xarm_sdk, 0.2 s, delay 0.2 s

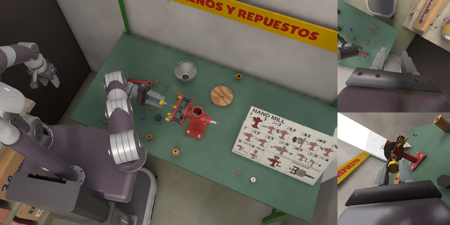R 405 -230 160, -25 -97 1, -59 15 -79, 31. L 315 215 383, -1 0 -100, 0 100 0, 42. Base. Camera -230 -439 1515, 39 11 -91, 18 -98 -4
right.set_servo_cartesian([405.4, -230.4, 159.5, -89.3, -37.5, 165.1])
right.set_gripper_position(277)
left.set_servo_cartesian([315.0, 215.1, 382.7, 179.9, -0.5, -180.0])
left.set_gripper_position(381)
base.move(0.0, 0.0, 0.0)

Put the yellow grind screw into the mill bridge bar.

right.set_servo_cartesian([402.9, -236.8, 159.4, -89.9, -37.6, 165.4])
right.set_gripper_position(2)
